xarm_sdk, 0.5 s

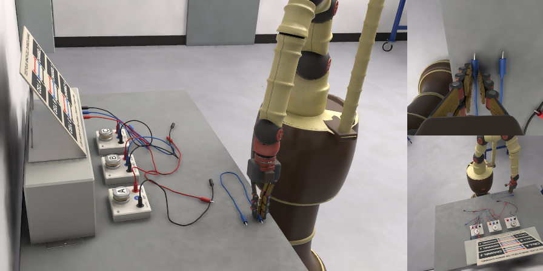R 338 344 842, 0 9 -100, 100 -5 0, 11. Base. Camera 922 1387 1736, -30 -83 -48, -95 30 8
arm.set_servo_cartesian([338.2, 343.6, 841.9, 180.0, -5.1, 87.0])
arm.set_gripper_position(74)
base.move(0.0, 0.0, 0.0)

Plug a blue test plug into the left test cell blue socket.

arm.set_servo_cartesian([345.5, 337.2, 912.9, 175.7, 1.3, 94.2])
arm.set_gripper_position(2)
